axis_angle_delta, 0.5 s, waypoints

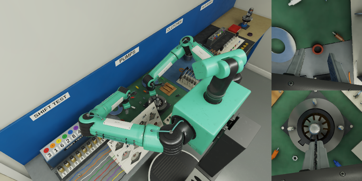R 481 -115 136, -14 -20 -97, -82 57 0, 3. L 546 134 140, 0 0 -100, -94 34 0, 45. Base. Camera -68 572 1273, 48 -42 -77, -69 -73 -2

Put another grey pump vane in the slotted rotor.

right position: 0.1 0.1 -5.2; rotation: -0.21 -0.92 0.34 0.3; gripper: 0.0
left position: 0.0 0.0 0.0
base: 0.0 0.0 0.0
